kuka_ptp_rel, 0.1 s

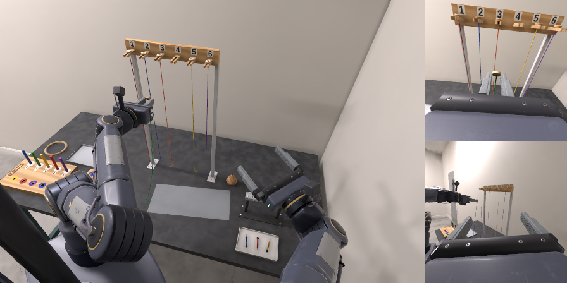R joints 30 28 25 100 72 78 45, 482 -100 547, 12 98 17, 98 -15 16, 110. L joints -81 82 -137 142 113 37 105, 378 338 544, 78 61 -16, 61 -79 0, 19. Torso joints 589. Camera 92 -375 1001, 48 59 -65, 79 -61 3

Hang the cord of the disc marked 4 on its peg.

R: PTP_REL {A1 0.02, A2 -0.08, A3 0.02, A4 0.08, A5 0.02, A6 0.01, A7 -0.03}
L: PTP_REL {A1 3.63, A2 1.92, A3 0.51, A4 -2.20, A5 6.51, A6 0.92, A7 -1.27}
L: GRIP(14.9)
